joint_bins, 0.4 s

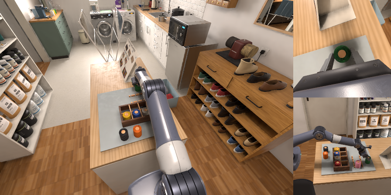R joints 4 78 27 3 42 -5, 848 -42 77, 54 0 -84, 0 -100 0, 54. Torso joints 580. Base. Camera 21 130 749, 68 -21 -70, -29 -96 0

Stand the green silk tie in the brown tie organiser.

128 126 129 128 130 128 101 128 128 128 128
